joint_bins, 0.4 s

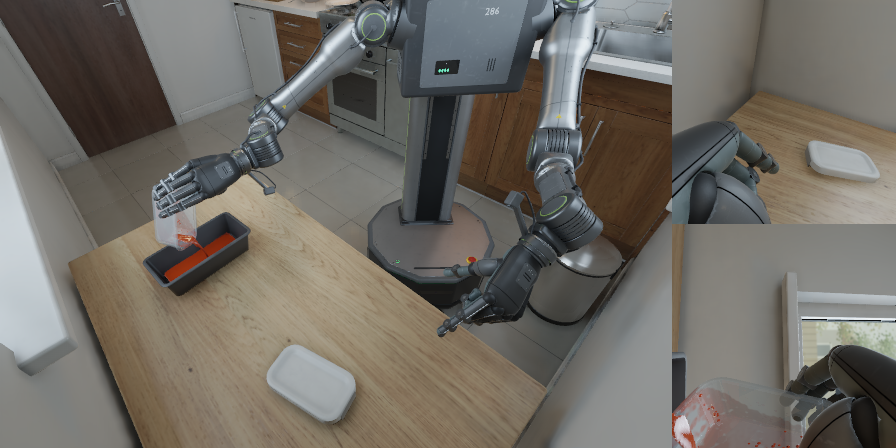R joints 5 54 109 -22 -68 17, 595 -738 192, 15 -90 -41, 91 -4 42, 76, tips 18 11 148, 24 109 151, 5 100 150, -15 101 145, -32 101 131. L joints 57 -6 51 41 -60 16, 810 -148 120, -19 -70 -68, -97 26 0, 83, tips 18 13 147, 18 -124 148, 8 -52 88, -12 -48 79, -25 -47 71. Torso joints 657. Camera 1202 -302 680, -73 -8 -67, -5 100 -7

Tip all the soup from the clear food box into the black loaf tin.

128 113 127 100 135 114 136 128 128 128 128 128 128 128 128 128 128 128 128 128 128 128 128 128 128 128 128 128 184 128 128 128 128 128 128 128 128 128 128 128 128 128 128 128 128
